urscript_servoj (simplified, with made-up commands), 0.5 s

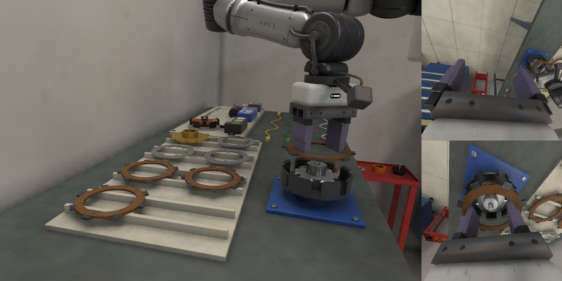R joints 54 83 -77 134 71 -77 20, 321 -371 108, 0 0 -100, 54 -84 0, 55. L joints 98 10 -82 98 100 -98 89, 446 -50 341, 0 0 -100, 0 -100 0, 94. Torso joints 306. Base. Camera 851 -408 249, -92 -27 -27, -29 96 2
right: servoj([0.9504, 1.4473, -1.3495, 2.3343, 1.2393, -1.3421, 0.3451])
right: rq_move(105)
left: servoj([1.7160, 0.1786, -1.4293, 1.7090, 1.7374, -1.7154, 1.5541])
left: rq_move(0)
set_torso([0.306])
set_base([0.000, 0.000, 0.0000])

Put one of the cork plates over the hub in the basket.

right: servoj([1.0114, 1.4203, -1.5017, 2.3008, 1.1758, -1.2745, 0.3736])
right: rq_move(95)
